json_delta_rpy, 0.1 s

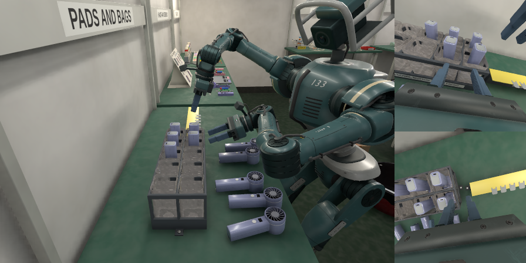R 496 -142 1018, 30 -6 -95, -18 -98 0, 28. L 447 -35 939, 91 -16 -37, -17 -98 0, 52. Base. Camera 620 726 1351, -14 -88 -45, -99 16 -2

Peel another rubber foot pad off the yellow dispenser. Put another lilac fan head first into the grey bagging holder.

{"right": {"position": {"x": -3.2, "y": -14.9, "z": -2.8}, "rotation": {"roll": -0.1, "pitch": -0.2, "yaw": 0.0}}, "left": {"position": {"x": -4.5, "y": -4.6, "z": -3.0}, "rotation": {"roll": 0.5, "pitch": 4.1, "yaw": 0.0}}}
